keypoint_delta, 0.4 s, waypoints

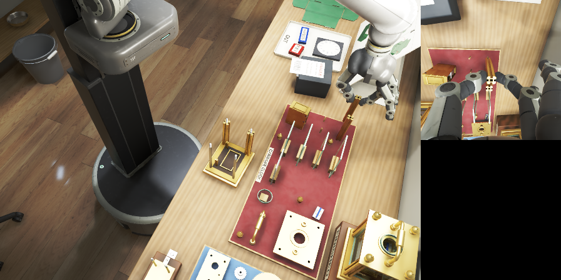R 422 731 638, 7 100 -3, 90 -8 -43, 10, tips 0 -18 175, 30 98 175, 0 15 178, -30 94 176. Base. Camera 885, -1 83 56, 100 1 0

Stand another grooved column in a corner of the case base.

R459446492510499496492501504t500522490i500496501m500466482r500500500 B500500500
